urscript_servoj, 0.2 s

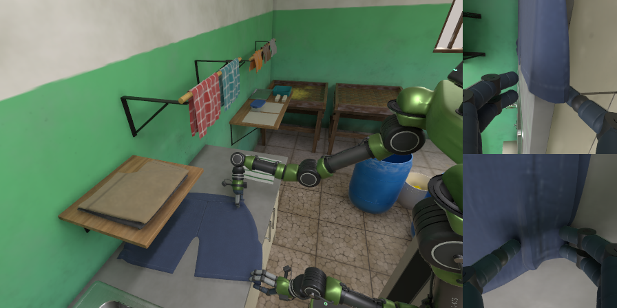R joints 3 43 53 40 -104 84, 696 -181 928, 0 0 -100, 19 -98 0, 43, tips 0 -31 145, 12 29 146, -12 29 146. L joints -6 -24 117 -4 -55 6, 510 196 907, 98 -1 -21, -21 0 -98, 46, tips 0 31 145, 12 -32 146, -12 -32 146. Torso joints 657. Base. Camera 392 667 1838, 30 -77 -56, -94 -33 -5
servoj([0.0459, 0.7513, 0.9334, 0.6941, -1.8094, 1.4585]) # right
rq_move(167) # right
set_thumb([0.000, -0.031, 0.145]) # right
set_index([0.012, 0.029, 0.146]) # right
set_middle([-0.012, 0.029, 0.146]) # right
servoj([-0.1023, -0.4202, 2.0483, -0.0684, -0.9664, 0.1111]) # left
rq_move(162) # left
set_thumb([0.000, 0.031, 0.145]) # left
set_index([0.012, -0.032, 0.146]) # left
set_middle([-0.012, -0.032, 0.146]) # left
set_torso([0.657])
set_base([0.000, 0.000, 0.0000])

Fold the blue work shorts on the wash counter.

servoj([0.0477, 0.7527, 0.9222, 0.6969, -1.8061, 1.4533]) # right
rq_move(135) # right
set_thumb([0.000, -0.037, 0.145]) # right
set_index([0.012, 0.039, 0.147]) # right
set_middle([-0.012, 0.039, 0.147]) # right
servoj([-0.1029, -0.4188, 2.0478, -0.0690, -0.9674, 0.1118]) # left
rq_move(149) # left
set_thumb([0.000, 0.035, 0.146]) # left
set_index([0.012, -0.034, 0.147]) # left
set_middle([-0.012, -0.034, 0.147]) # left
set_base([0.000, 0.000, -0.0002])
